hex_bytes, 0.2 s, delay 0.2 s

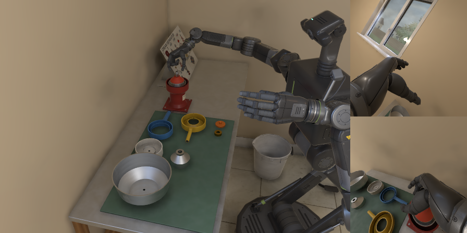R -20 798 1543, -4 70 -71, -100 0 6, 34, tips 15 13 125, 15 80 125, 6 44 74, -9 40 65, -22 39 59. L 197 462 729, -76 10 64, 63 36 69, 96, tips 15 12 123, 21 -106 124, 4 -106 125, -13 -107 122, -28 -104 102. Base. Camera 1064, -2 59 81, 100 3 0

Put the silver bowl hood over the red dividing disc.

9AF8499AB8667F579CA67800800800800800800800800800800800800800800800800800800800800800000800800800800800800800800800800800800800800800800800800
